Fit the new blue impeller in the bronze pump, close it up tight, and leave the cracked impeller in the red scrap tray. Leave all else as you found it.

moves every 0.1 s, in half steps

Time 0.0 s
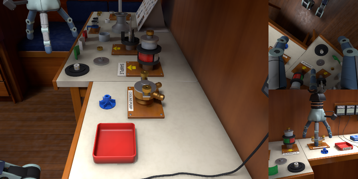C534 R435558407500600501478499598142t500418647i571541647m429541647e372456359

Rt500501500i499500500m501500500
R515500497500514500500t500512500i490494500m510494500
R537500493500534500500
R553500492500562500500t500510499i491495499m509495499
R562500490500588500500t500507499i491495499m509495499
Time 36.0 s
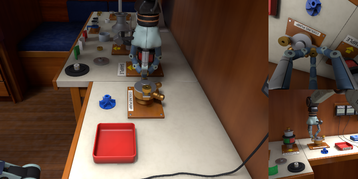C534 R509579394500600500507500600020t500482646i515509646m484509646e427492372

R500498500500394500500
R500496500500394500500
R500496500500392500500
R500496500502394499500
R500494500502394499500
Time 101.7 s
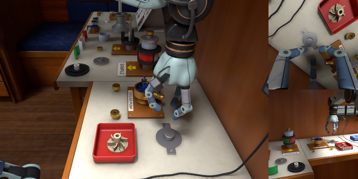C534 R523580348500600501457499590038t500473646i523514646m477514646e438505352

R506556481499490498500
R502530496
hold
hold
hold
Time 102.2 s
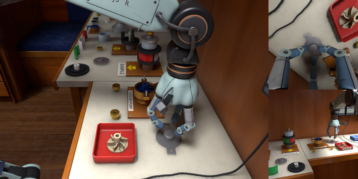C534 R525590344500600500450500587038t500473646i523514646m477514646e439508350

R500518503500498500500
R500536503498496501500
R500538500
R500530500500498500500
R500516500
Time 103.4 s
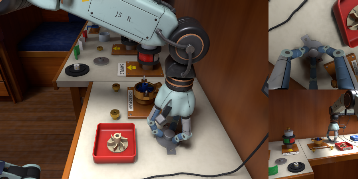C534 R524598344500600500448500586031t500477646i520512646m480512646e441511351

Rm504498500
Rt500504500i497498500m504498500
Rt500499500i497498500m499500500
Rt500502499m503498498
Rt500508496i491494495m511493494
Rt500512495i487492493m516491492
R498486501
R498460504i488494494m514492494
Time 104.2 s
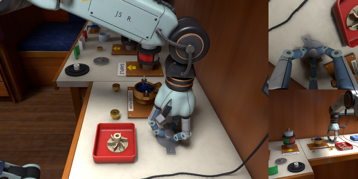C534 R524597344500600500448500586024t500480646i517510646m483510646e440511351

R495434513i487493493m514491493
R488418531
R480422551t500513495i485492492m516490491
R473438568500498500500t500514494i483491491m518489490
R470460582t500515493i482490490m519489489
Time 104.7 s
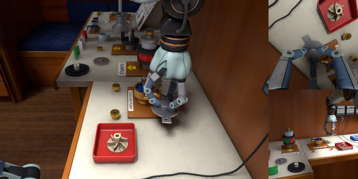C534 R520578355500600500448500585023t500481646i517510645m483510646e434499356

R466480590500498500500i483490490
R465494593m520489489
R466498590
R472502574501498502500
R479508554
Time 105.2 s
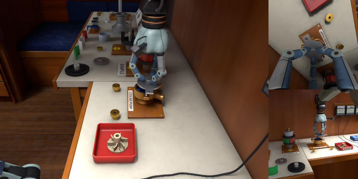C534 R511576379500600500446500584023t500481646i516510645m483510646e427490366

R489508530
R495504511
hold
hold
R502500499500494500500
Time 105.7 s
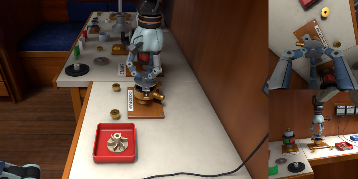C534 R510577383500600500446500584023t500481646i517510645m483510646e427490368

R503502500500490500500
R502508499500492500500
R500516500
R500518500
R500516500
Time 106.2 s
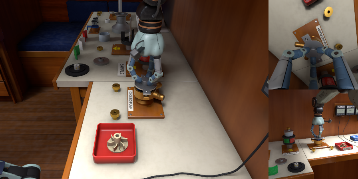C534 R510580383500600500442500581023t500481646i517510645m483510646e428491368

R500514500
R500512500
R500508500
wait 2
Rt500511495i487492493m514491492
Rt500504499i495497498m505497498
Rt500499500i501500500m499500500
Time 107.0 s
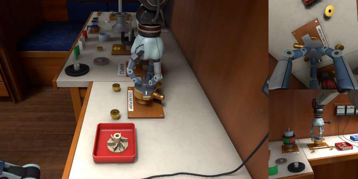C534 R510583383500600500442500581024t500481646i517510646m483510646e428492368

R500496500t500497500i503501500m497501500
R498478501t500497500i502501500m498501500
R492460506500498500500
R469462519500486500500t500498500i501501500m498501500
R445476534500472500500t500498500i501501500
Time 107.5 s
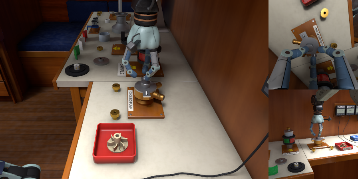C534 R505576386500600500436500577031t500476646i520512646m480512646e425488368

R428492546500452500500i502501500
R420506549500436500500
R426532545500438500500t500499500
R442554536501450502500i501500500m499500500
R467556523501468502500i501500500
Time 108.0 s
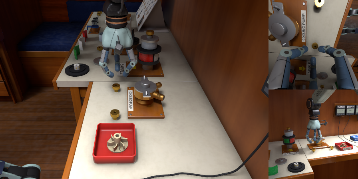C534 R487583397500600500407500536034t500475646i522512646m478512646e414478372

R487546509500486500500
R497528502500496500500i500500501
hold
hold
hold
R500516500
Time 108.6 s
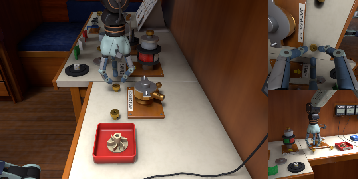C534 R486588398500600500405500533035t500475646i522512647m478512646e415479373

R498534501
R500538500
R500530500
R499516498
hold
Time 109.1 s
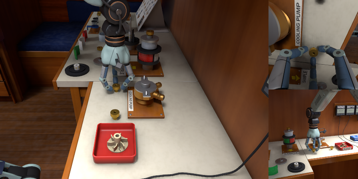C534 R486596398500600500406500533035t500475646i522512647m478512646e418482374

hold
hold
Rt500504500i495498499m504498500
Ri495498499
Rt500504500i495498500m504498500
Rt500504500i496498500m504498500
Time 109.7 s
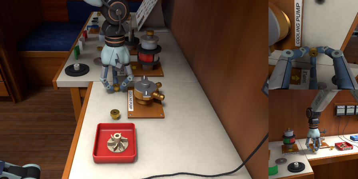C534 R486596398500600500406500533026t500478646i518511646m481511646e418482374

Rt500504500i497498500m504498500
Rt500504500i500499500m504498500
Rt500501500i497498499m503498499
Rt500506497i490494495m509495495
Rt500511494i484491491m514492491
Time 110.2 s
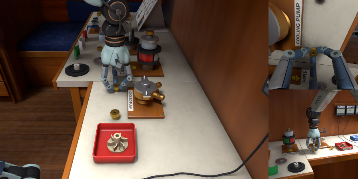C534 R486596398500600500406500533021t500481646i516509646m484509646e418482374

Rt500512494i483491491m516491491
R500488500m515492492
R500468500
R510446497500494500500i485491492
R524428495501486502500
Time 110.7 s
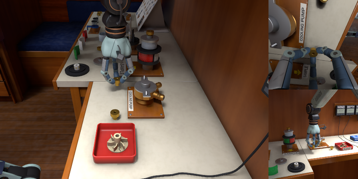C534 R487587398500600500404500530020t500482646i515509646m484509646e416480373

R541426493501480502500
R559438490500474500500
R571454486500468500500
R576474486498468501500
R565492488500472500500
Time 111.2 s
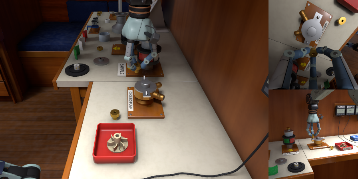C534 R503574395499600500400499506020t500482646i515509646m484509646e422486372

R546506492500480500500
R525508494499490498500
hold
hold
R500500500
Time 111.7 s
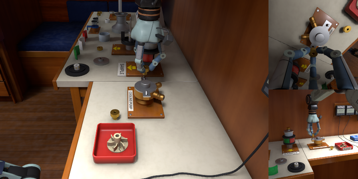C534 R509575394500600500400500496020t500482646i515509646m484509646e427492373

hold
R500506500
R498512501
R498516501
R500516500
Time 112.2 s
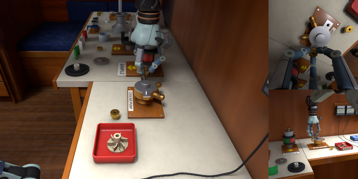C534 R509578394500600500400500496020t500482646i515509646m484509646e427492373

R500514500
hold
hold
hold
R500500500500506500500
R501500502500520500500
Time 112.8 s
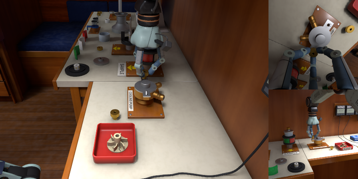C534 R509579394500600500400500498020t500482646i515509646m484509646e428493373

R501502502500556500500
R500502500500590500500
R500502500500606500500
R501502502500610500500
R501502502499608498500
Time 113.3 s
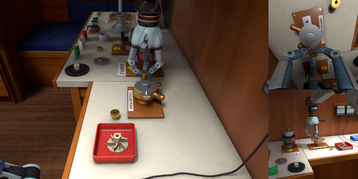C534 R509579394500600500429500570020t500482646i516509646m485509646e428493373

R501502502499610498500
R501502502500608500500
R502502499500608500500
R502502499500608500500i483493492
R501502502500606500500
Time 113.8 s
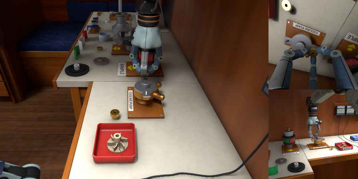C534 R509579394500600500524500597020t500482646i516508646m485509646e428493373

R501502502500608500500
R501502502499608498500
R503502500499610498500
R502502499500608500500
R502502499500608500500
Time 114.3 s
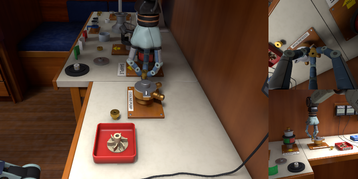C534 R509579394500600500596500529020t500482646i515509646m484509646e428493373

R500502500500608500500
R500502500500608500500
R503502500500608500500
R501502502498608501500
R500502500498610501500
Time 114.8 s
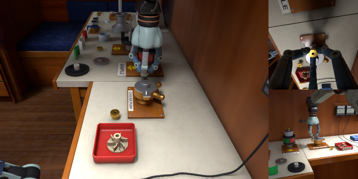C534 R509579394500600500581500441020t500482646i515509646m484508646e428493373

R500502500499610498500
R500502500499610498500
R500502500500608500500
R500502500500608500500
R500502500500608500500i485491492
